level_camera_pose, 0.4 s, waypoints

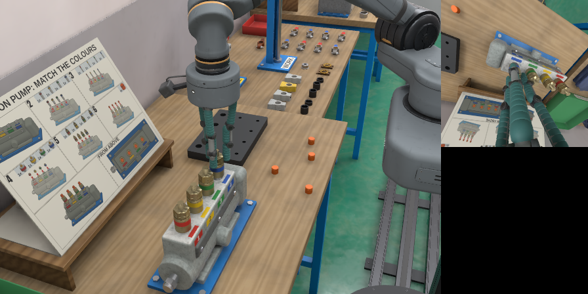R -27 569 816, 0 100 0, 69 0 -72, 26. Base. Camera 1512, -2 56 83, 100 3 0
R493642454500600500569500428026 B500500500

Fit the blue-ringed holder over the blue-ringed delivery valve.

R493642454500600500538500407018
